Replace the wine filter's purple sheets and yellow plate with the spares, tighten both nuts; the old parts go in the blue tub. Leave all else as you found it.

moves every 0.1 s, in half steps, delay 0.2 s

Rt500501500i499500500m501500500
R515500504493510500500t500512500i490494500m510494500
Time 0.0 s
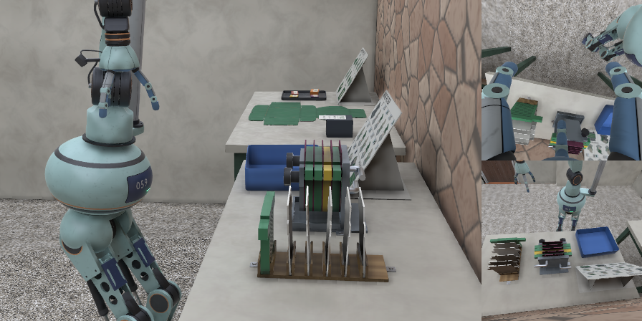C515 R426574642500600501537499593142t500418647i571541647m429541647e413488724

R541500508483524500500
R571504515471544496500t500510499i491495499m509495499
R596512521461562486500t500507499i491495499m509495499
R605518526460572473500t500506500i490495500m510495500
R604524525464572461500t500506500i490494500m510494500
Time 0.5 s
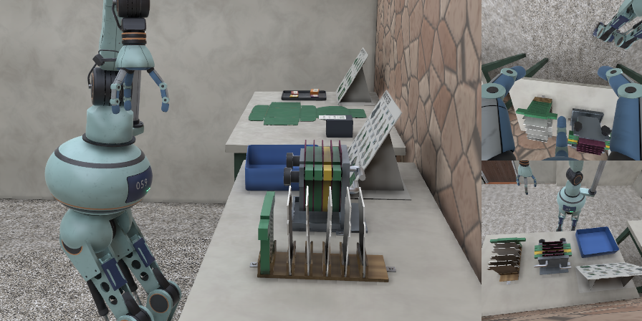C515 R437575643500599484559513579122t500431647i559534647m441534647e414487730

R599530521472568450500t500506500i489494500m511494500
R592534521482566440500t500507500i490494500m510494500
R583538519490562436500t500508500i490494500m510494500
R573536516500552440500t500508500i490494500m510494500
R562536514506544445500t500509500i490494500m510494500
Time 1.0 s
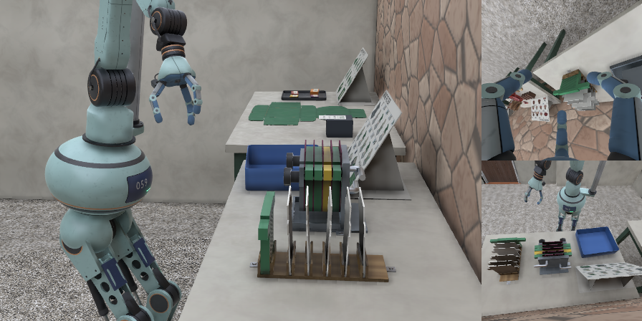C515 R464582648518587454597492522091t500441646i544526647m456526647e412485740

R563542512504528451500t500509500i496497500m504497500
R575556516497502458500t500511500i496497500m504497500
R577560517499496457500t500512500m503498500
R566554514516516447500t500504500i492496499m508496499
R555550513535532439500t500505500i498500500m502499500
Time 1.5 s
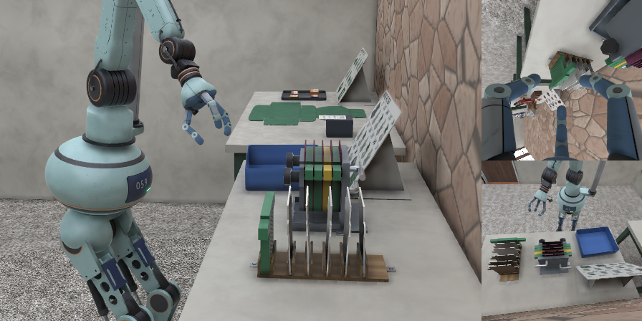C515 R484594652543573448586448498066t500456647i534519647m466519647e417487734

R544546511548538436500t500508498i490495497m509495497
R544546508556540432500t500503500i502501500m498501500
R541546505560538432500
R535544503565536436500
R530540503568532438500
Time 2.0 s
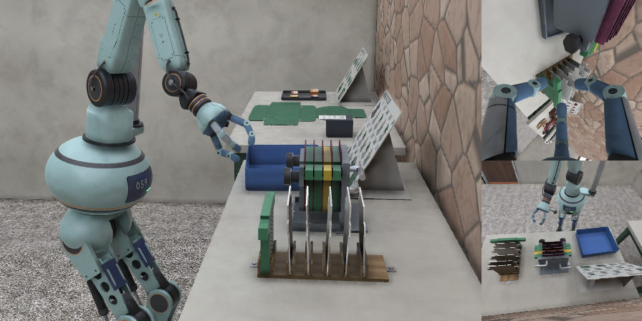C515 R499606655567560455536422449051t500465646i528516645m472516645e430493720

R529538501572530439500
R527534500576526442500
R524532501576522444500
R522530501578520446500
R519528501581516448500
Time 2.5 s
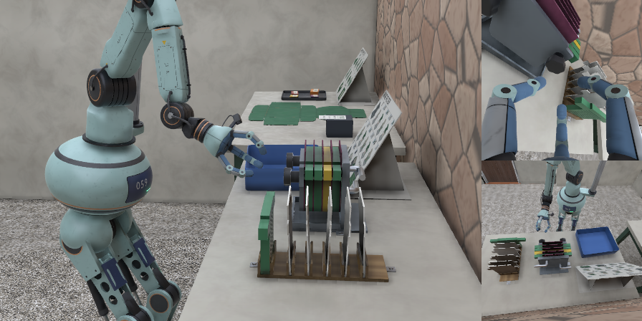C515 R509616656585543468480469407057t500463647i532518646m469518646e441506703

R518526499584510447500
R517522497582506449500
R514520498584502450500
R511516498578496456500
R508512499562494464500
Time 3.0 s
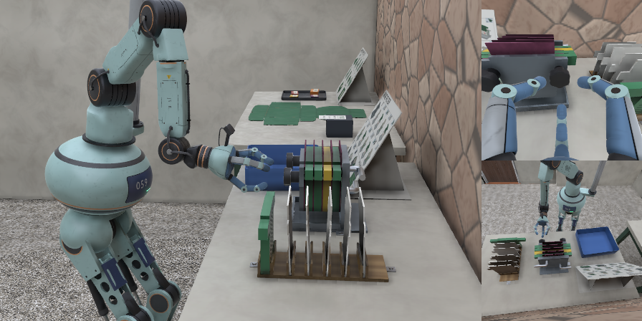C515 R515622657597518481474555420057t500463647i532518646m468518646e448524687

R506506499543494475500
R502502501522496487500
hold
R500500500
hold
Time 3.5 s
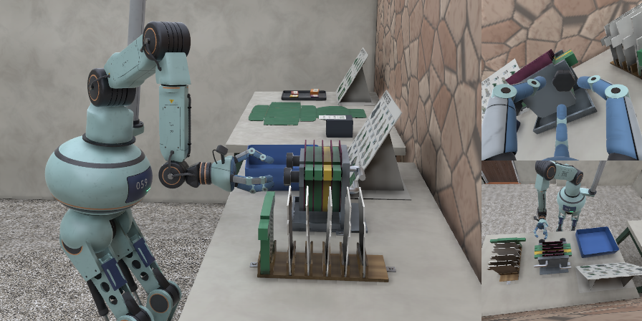C515 R516624657599500489494587451057t500463647i532518646m468518646e450538679

hold
R517504497497500500500
R531506495494500501500
R538506496494500501500
R538504496
R532502497
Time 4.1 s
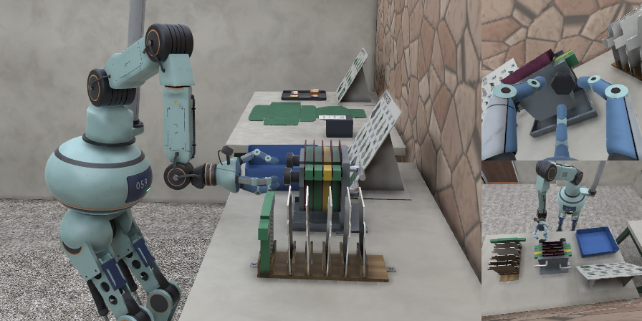C515 R521624656599500489494585448057t500463647i532518646m468518646e452539680

R525502496t500506500i496497500m505498500
R516500499t500512500i490494500m510494500
Rt500512500
Rt500504500
Rt500507497i490494496m508495497
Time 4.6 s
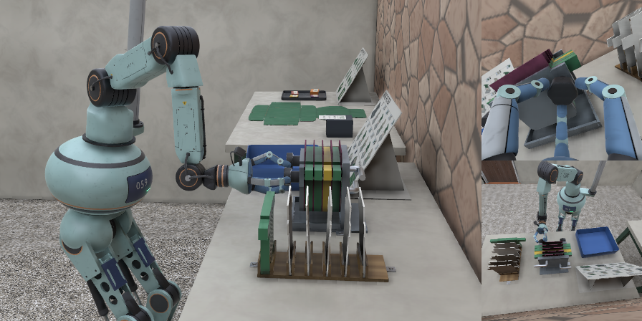C515 R528625656599500489494585448044t500471647i527515647m474515646e456541682

Rt500514493i481489490m517491491
R500500500t500516492i480488489m518490490
R500500500500498500500t500516493i479488489m518490490
Rt500518492i477486488m521488489
Rt500520491i474485486m523487487
Rt500521490i473484485m525486486
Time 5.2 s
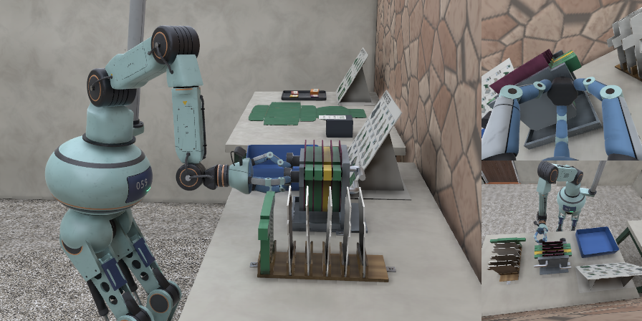C515 R528625655599500489494585448039t500473646i525514646m477513645e456541682

R497500500492500501500
R497502500451500506500
R497502500408500509500
R497502500389500512500
R497502500384502512500
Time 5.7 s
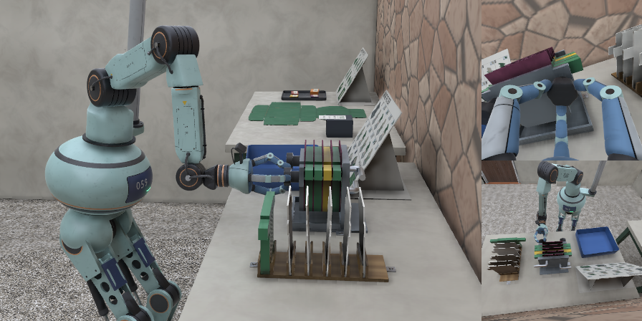C515 R528625655599500490492569428038t500474646i525515646m477512645e456541682

R497502500384502512500
R496502499384500512500
R497502498383500513500
R497502498383500513500
R496500499386500513500
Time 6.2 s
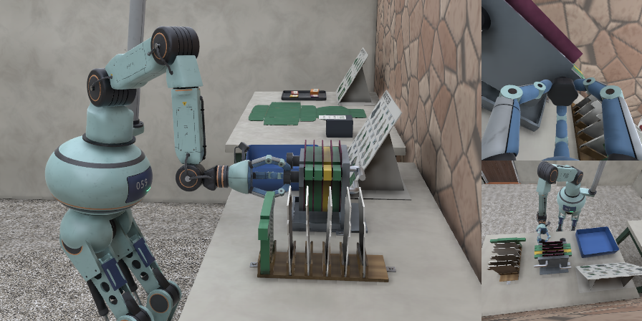C515 R528625655599500490490468406038t500474645i525515646m477513645e456541681

R496500499386502513500t500520491i474482485m525487486
R496500499384502512500
R497500500386500513500
R497500500386500513500
R497500500384500512500
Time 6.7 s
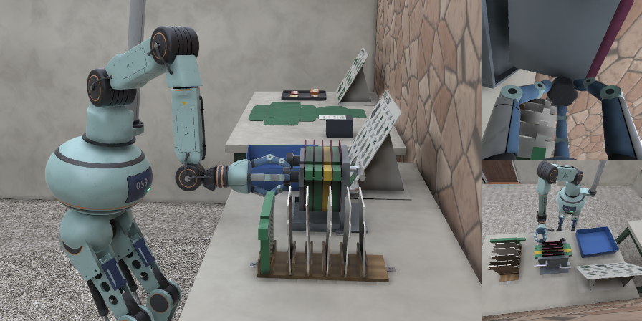C515 R527625655599500489498401486038t500474645i525515646m477513645e456541681

R497500500384500512500
R497500500384502512500
R497500500386502513500
R497500500386500513500
R497500500384500512500
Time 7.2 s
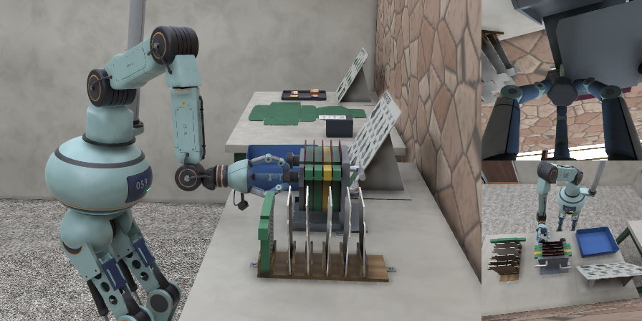C515 R527625655599500489509442581038t500474645i525515646m477513645e455541681

R496500502384502512500
R496500502384502512500
R498500503384500512500i475482485m526488486
R496500502384500512500
R497502500386502513500
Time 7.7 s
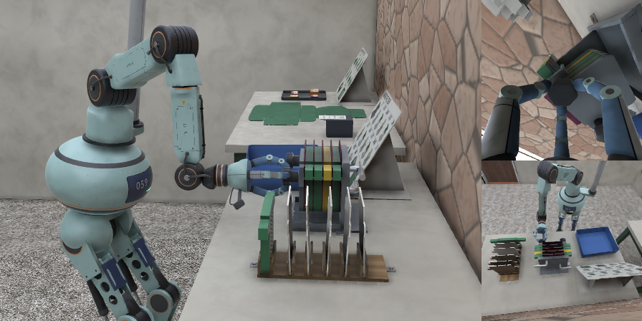C515 R527624655599500490509546589038t500474645i525514646m477513645e455540681

R497502500386502513500
R497502500394500511500t500515494i480486490m520490490
R497502500434500506500t500505498i493495497m507497497
R497502500476500502500t500499500i501501500m499501500
Rt500497500i503502500m498502500
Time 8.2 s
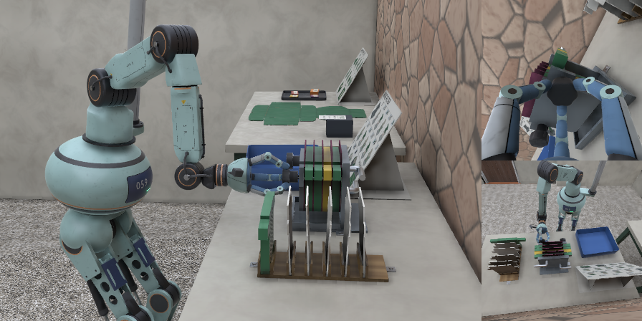C515 R527625655599500489501600508039t500473646i525514646m477513645e455540682

Rt500497500i503502500m497503500
hold
Rm498501500
Rt500498500m498501500
R500500500508500499500t500498500i501501500m498501500
R500500500546500494500t500498501m498501501
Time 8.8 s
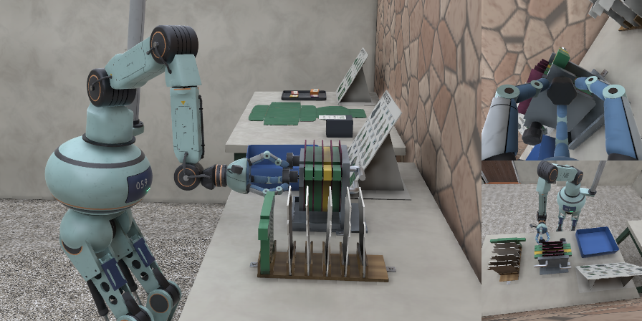C515 R526625655599500489500600504048t500469646i529516646m473516646e455541681

R501500498590500489500t500498501i501501501m498501501
R501500498611498488500
R500500500613498489500
R498500499614500490500
R500500500616500488500
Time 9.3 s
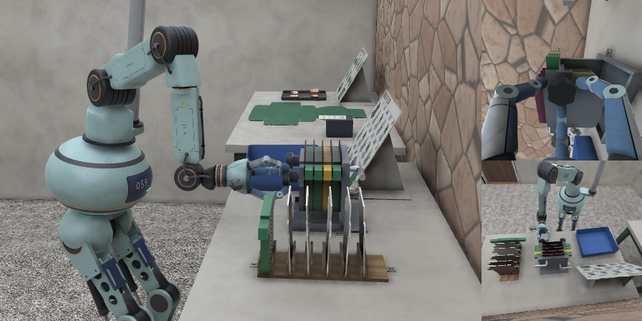C515 R527625655599500490506582557053t500466647i530517647m471517647e455541681

R500500500614500487500
R500500500614500487500
R500500500613498489500
R500500500611498488500
R500500500614500487500
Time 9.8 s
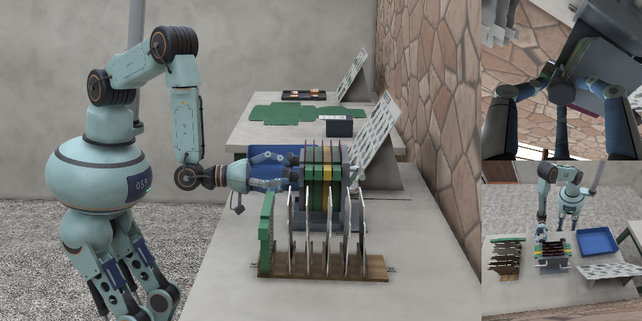C515 R526625655599500489511486598053t500466647i530517647m471517647e455541681

R500500500613500489500
R500500500613498489500
R500500500614498487500
R500500500614500487500
R500500500613500489500
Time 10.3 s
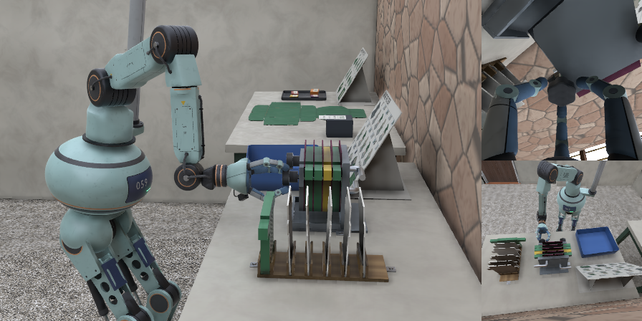C515 R526625655599500490503403523053t500466647i530517647m471517647e455541681

R500500500614498487500
R500500500614498487500
R500500500613500489500
R500500500614500487500
R500500500614498487500
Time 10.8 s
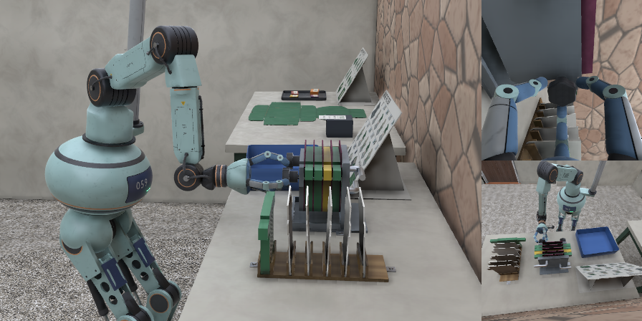C515 R527625655599500490493426433053t500466647i530517647m471517647e455541681

R500502500614498487500
R500500500611500488500
R500500500606500489500t500507500i494497500m505497500
R500500500566500494500t500504499i497498499m503498499
Rt500510497i487492496m513493496
